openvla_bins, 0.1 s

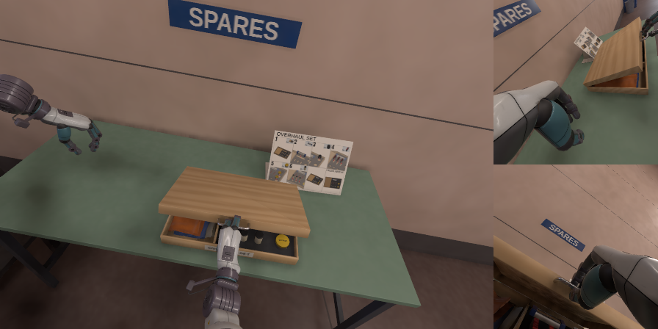R -54 217 827, 6 -21 98, 19 -96 -22, 1, tips 22 46 153, 29 66 154, 6 68 153. L -592 -60 855, -14 74 66, -77 34 -54, 25, tips 22 -35 153, 30 -81 155, 6 -81 154. Base. Camera 928, 13 -73 -67

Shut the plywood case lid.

126 137 132 131 128 128 0 128 128 128 128 128 128 128 128 128 128 128 128 128 128 128 54 128 128 128 128 128 128 128 128 128 128 128 128
